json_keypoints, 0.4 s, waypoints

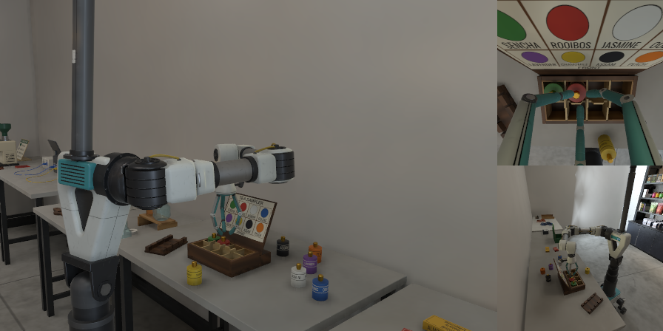R 562 -38 111, 0 0 -100, -66 -75 0, 28, tips 0 -21 200, 17 10 200, -17 10 199. Base. Camera -657 -987 610, 81 56 -16, 57 -82 1
{"arm": {"points": [561.7, -37.4, 230.5, 578.0, -19.5, 110.6, 546.5, -55.5, 110.5], "thumb": [0.0, -20.6, 199.9], "index": [17.4, 10.2, 199.6], "middle": [-17.3, 10.4, 199.2]}, "base": [0.0, 0.0, 0.000]}

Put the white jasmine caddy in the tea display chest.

{"arm": {"points": [542.3, -196.4, 248.7, 558.4, -178.5, 128.8, 526.9, -214.6, 128.7], "thumb": [0.0, -20.5, 199.9], "index": [17.6, 10.2, 199.6], "middle": [-17.3, 10.2, 199.2]}, "base": [0.1, -0.1, 0.000]}
